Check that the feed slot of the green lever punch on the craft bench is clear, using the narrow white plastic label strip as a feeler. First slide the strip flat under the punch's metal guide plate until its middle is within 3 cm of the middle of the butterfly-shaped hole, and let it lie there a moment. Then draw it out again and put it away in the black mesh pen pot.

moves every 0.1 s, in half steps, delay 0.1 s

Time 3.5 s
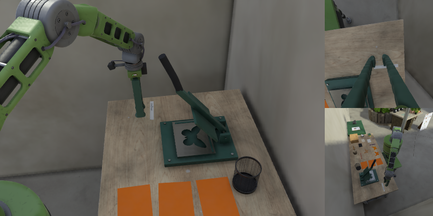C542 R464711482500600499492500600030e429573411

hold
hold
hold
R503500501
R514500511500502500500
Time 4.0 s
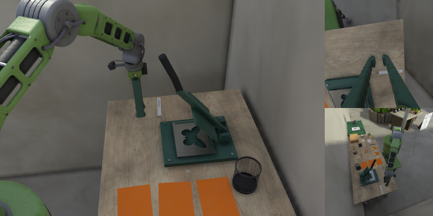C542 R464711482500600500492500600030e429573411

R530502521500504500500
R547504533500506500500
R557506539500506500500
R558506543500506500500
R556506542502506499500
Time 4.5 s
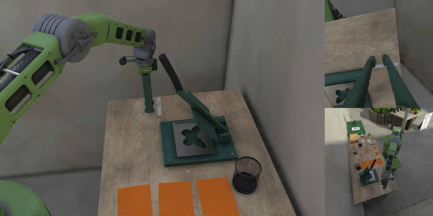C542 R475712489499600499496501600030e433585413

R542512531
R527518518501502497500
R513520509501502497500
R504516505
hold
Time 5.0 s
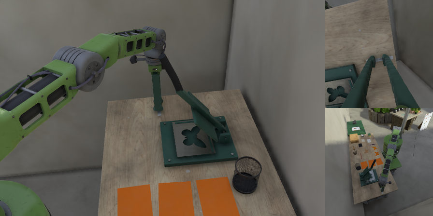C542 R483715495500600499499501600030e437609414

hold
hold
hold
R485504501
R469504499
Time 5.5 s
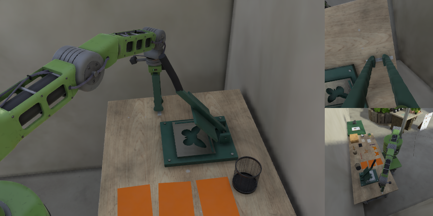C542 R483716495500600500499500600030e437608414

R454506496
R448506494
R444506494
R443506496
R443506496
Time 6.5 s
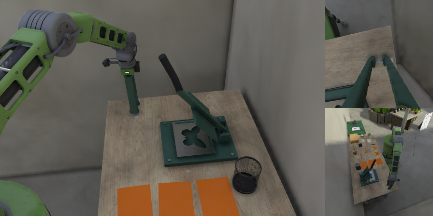C542 R455716493501600500499500600030e424583417

R445506496
R445504496
R445506496
R446504495
R454504496
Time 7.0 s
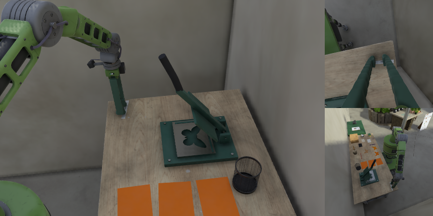C542 R440716492501600500499500600030e417577417

R463504498
R479504499
hold
hold
hold
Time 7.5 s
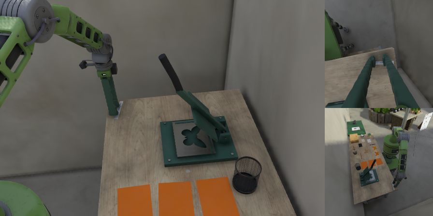C542 R433716491500600500499500600030e412574418

R503496501
R505488502501502502500
R519484507501510502500
R528488509500516500500
R524502508500514500500
R513514505500508500500
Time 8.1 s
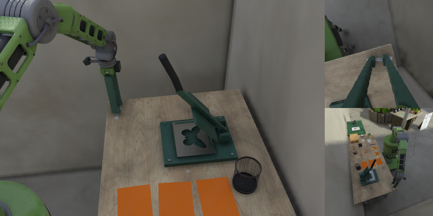C542 R437713492500600500507500600030e414574417

R505516502
R501512502
hold
hold
R488506499
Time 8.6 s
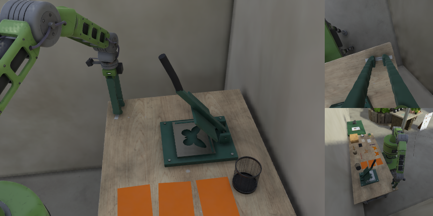C542 R439716493500600500510500600030e415577418

R479506497
R472506498
R475504499500498500500
R484504499500488500500
R493506499500474500500
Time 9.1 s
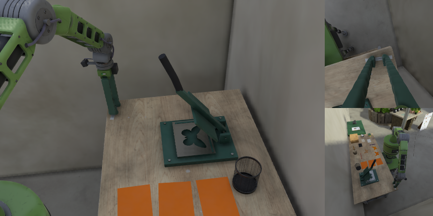C542 R433716492500600500508500600030e413575418

R497506499500456500500
R499506498500440500500
R499506498498434501500
R499506498498434501500
R500506500500434500500
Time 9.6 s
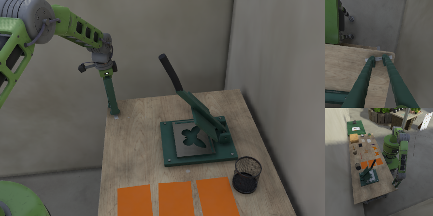C542 R433716492500600500461500592030e412575418

R499504498500434500500
R499504498500434500500
R500506500500432500500
R500506500500432500500
R500506500500434500500
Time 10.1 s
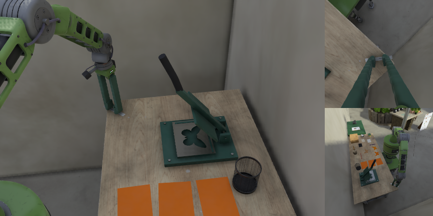C542 R433716492500600500414500551030e412575418

R499504498500434500500
R499504498500436500500
R500506500500450500500
R500504500498464501500
R502498499497478499500
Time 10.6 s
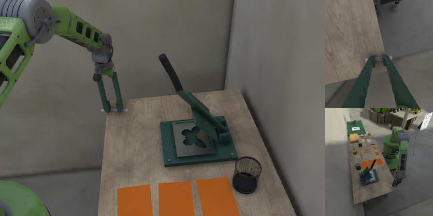C542 R433716492500600500400500499030e412575418

R500490500496486495500
R496484500493484490500
R495484498489478486500
R494488501486474485500
R491494500483472484500
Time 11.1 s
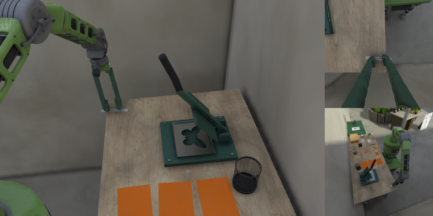C542 R432713492508599493402507480030e409575419

R491494500484470481500
R490494498484470481500
R491492500484470481500
R493494499484470481500
R491494500483472484500
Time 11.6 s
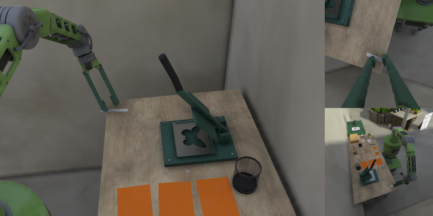C542 R430711492528595484414517452030e398582423

R491492500485472483500
R493494499484470481500
R491496500484470481500
R489498501484470481500
R490502498484470481500
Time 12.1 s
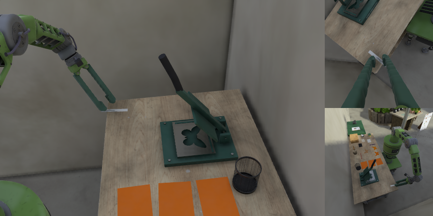C542 R427709492548586481434520427030e388587425

R488502499483470484500
R489504501483470484500
R491504500484472481500
R489504501484470481500
R487502502485470483500
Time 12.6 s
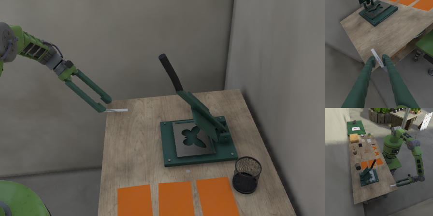C542 R424710492566574484460516410030e378593426

R488502499485470483500
R489502501485470483500
R489504501485472483500
R490504503485474483500
R492504502486476485500
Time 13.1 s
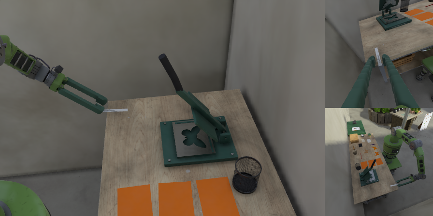C542 R421711492580560495489506401030e369596425

R494504501491482491500
R498502501496490495500
R500500500498496496500
hold
hold
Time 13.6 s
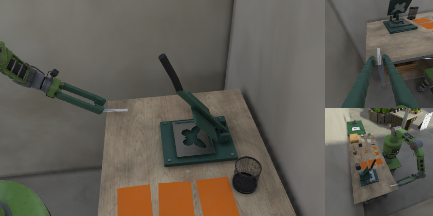C542 R420711492584554501501500400030e365598425

hold
hold
hold
R500508500500502500500
R502518499500504500500
R502524499500504500500
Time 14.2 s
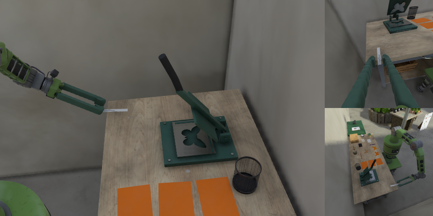C542 R420712492584554500500500400030e365599425

R500526500
R500518500
R500508500
hold
R500500500500500500483
hold
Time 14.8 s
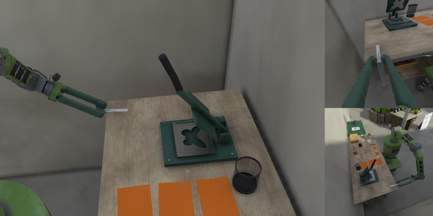C542 R421717492584554499498500400030e365605425

hold
hold
hold
hold
hold
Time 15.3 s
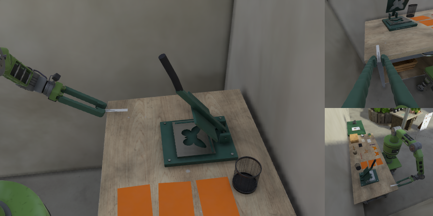C542 R421717492584554498498500400016e365605425

hold
R500500500500500500497
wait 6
R503490501501498497500
R507478501500496496500
R513464496499496489500
R524458486500494487500
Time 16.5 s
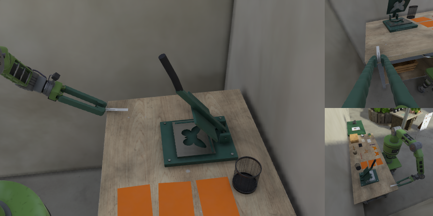C542 R421714492585553500500500400015e365603425

R538464468500494487500
R552474446501496488500
R562486430501498493500
R567492423499500494500
R570494420499500494500
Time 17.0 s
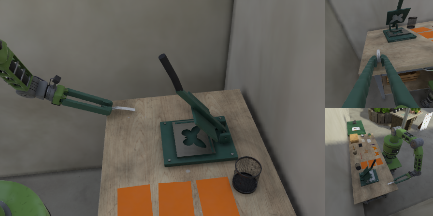C542 R433706481590544505505501400015e368590424

R570494420
R568494421498500496500
R568496419497500495500
R568496419499500494500
R568496421499500494500
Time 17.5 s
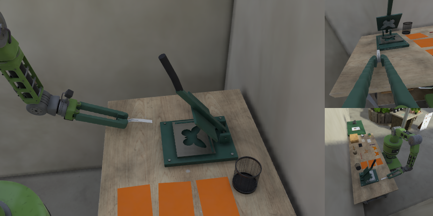C542 R454705457592540507507500400015e381579423

R570494424500500496500
R569496431500500496500
R568498447
R569500467
R569502487
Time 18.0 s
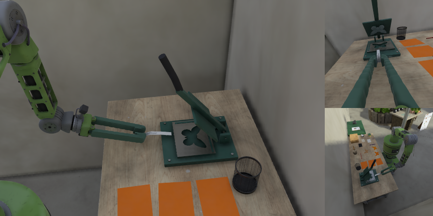C542 R471704440593537508509500400015e394578422

R569504500499500498500
R567506506
R565504506
R554502505
R538502504
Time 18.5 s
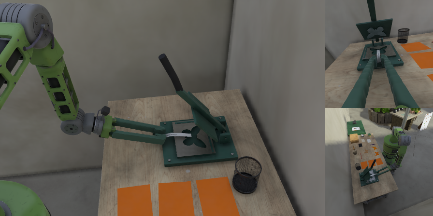C542 R490705439593536507508500400015e410580420

R521500501
R509500500
hold
hold
hold
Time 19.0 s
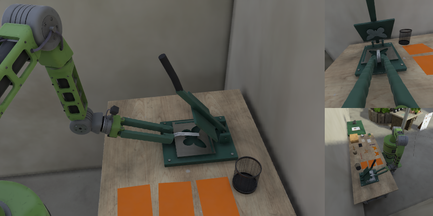C542 R496705440593536508508500400015e414580419

R502504499499500507500
R506506499499500516500
R512508501500500522500
R512510501498500523500
R509510500498500519500
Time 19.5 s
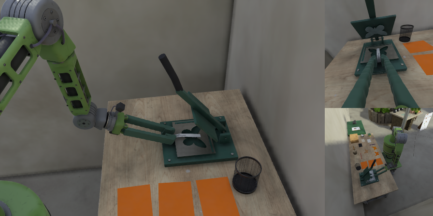C542 R497707440588547507508500400015e417574416

R504506500500500513515
R502504499500500509500
hold
R500500500
hold
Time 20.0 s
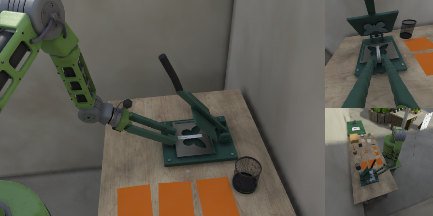C542 R498708440583555507508500400023e421569413

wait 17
R500500500500500500482
hold
hold
hold
hold
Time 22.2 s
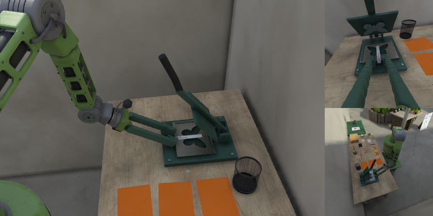C542 R498708440583555507508500400027e421569413

hold
hold
hold
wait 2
R493498499
R483496497
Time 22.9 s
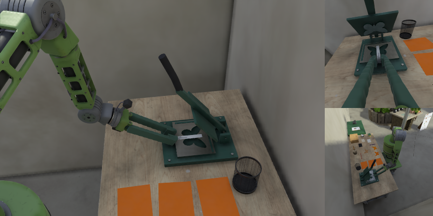C542 R498708440583555507508500400015e421569413

R465486492502502504500
R452474483503506510500
R456460468506510517500
R469452455507514523500
R499446443507516528500
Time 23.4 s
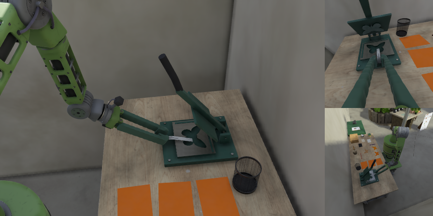C542 R489702436580560506505503400015e416559410

R524442435508518530500
R542442431508518531500
R548440428508518530500
R548440428508518530500
R548442433508518530500
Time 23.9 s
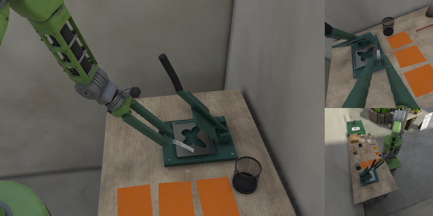C542 R496685416559581500486511402015e425529379

R544450443508516525500
R538458455506514522500
R536464460505512520500
R541470469505512520500
R545476478504514522500
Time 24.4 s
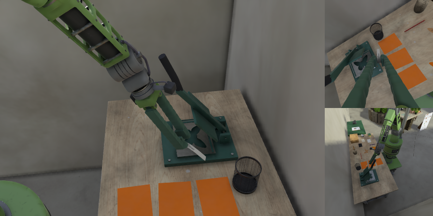C542 R506673403542591500471513405015e429522363

R549478487505514524500
R560478496509514527500
R567478497509516529500
R571478499510518531500
R572478501510518531500
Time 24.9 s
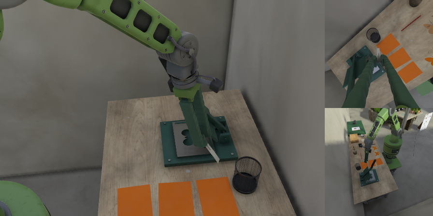C542 R522667400518598502455510411015e441527357

R572478498509518529500
R572478498511516528500
R566480499510516526500
R559482498509514523500
R544488499505510515500
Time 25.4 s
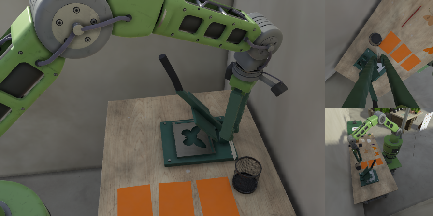C542 R541660400491599511440503420015e464548356

R526494499504508509500
hold
hold
R505510497500500500500
R511522495
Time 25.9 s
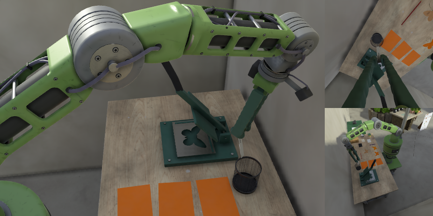C542 R547658399483597515435500424015e472560355

R515544490
R517558490
R518570487
R518574487
R515572486
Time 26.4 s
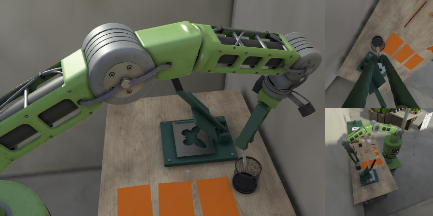C542 R551671397482597515435500424015e477569354

R514564489
R513552489
R512540492
R508528494
R503518496
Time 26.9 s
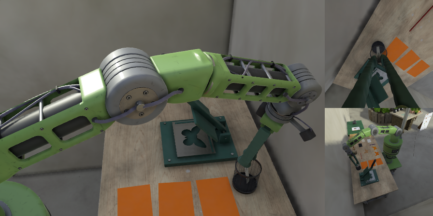C542 R555688394482597515435500424015e482581353

R502508499
R500502500499500498500
hold
R500500500
R500500500500500500513
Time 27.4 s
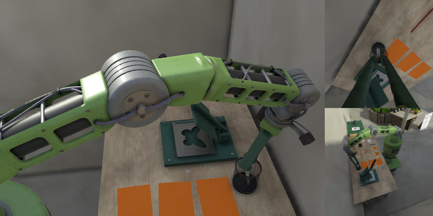C542 R555689393483597514435500424015e481580353

hold
hold
hold
hold
hold
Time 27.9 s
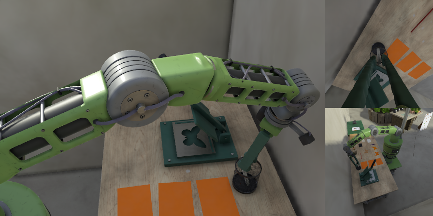C542 R555689393483597514435500424024e481580353

R502498499
R502490499
R502480499
R499462498
R496448495500500500532
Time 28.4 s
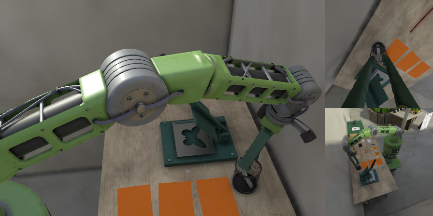C542 R556686393483598514435500424028e481580353

R485438492
R473434486
R464432480
R458434478
R465446483
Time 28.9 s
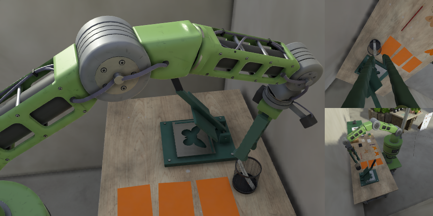C542 R549669390484598515435501424034e475563351

R477462489
R488482494
hold
hold
hold
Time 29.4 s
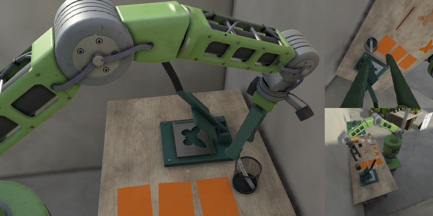C542 R545662387483598515435500424060e470553348

hold
hold
hold
hold
hold
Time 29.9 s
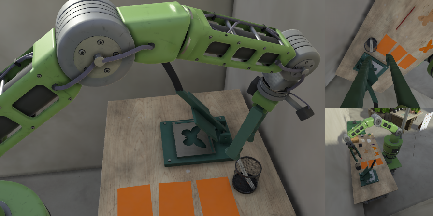C542 R545662387483598514435500424060e470553349

hold
hold
hold
hold
hold
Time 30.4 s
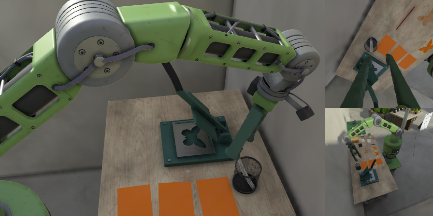C542 R545662387483598514435500424060e470553349

done
